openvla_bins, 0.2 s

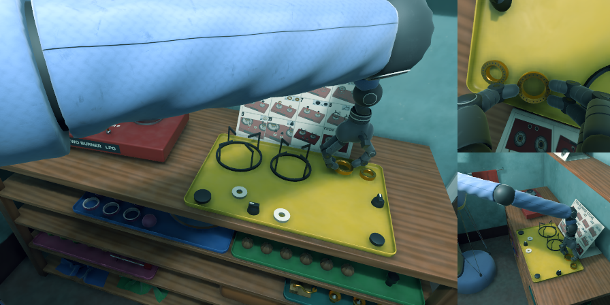R 382 41 1027, -2 79 62, -100 0 -3, 50, tips 0 -38 163, 15 35 161, -15 35 161. Base. Camera 677, 5 -79 -61

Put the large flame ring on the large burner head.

115 107 116 128 128 128 59 128 128 128 128 128 128 128 128 128 128 128 128
